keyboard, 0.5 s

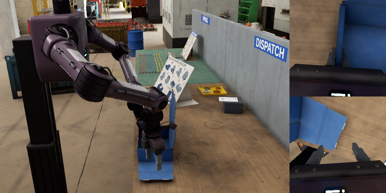R 13 655 1051, 0 100 5, 44 4 -90, 76. L 20 739 1438, 43 90 0, -2 1 -100, 9. Base. Camera 759, -1 34 94, 100 4 0

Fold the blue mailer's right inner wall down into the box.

R> d7 f54 s55 k10 e24 l1 L> x1
